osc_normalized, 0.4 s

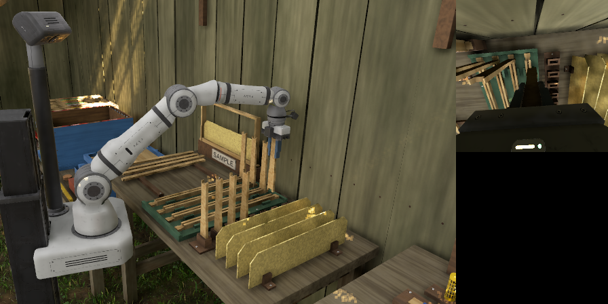R 733 13 228, 0 0 -100, 28 -96 0, 26. Base. Camera 65 -1247 748, 33 88 -34, 94 -34 3

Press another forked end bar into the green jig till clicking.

[0.162, 0.116, -0.110, 0.000, 0.000, 0.000, 1.00, 0.000, 0.000, 0.000]
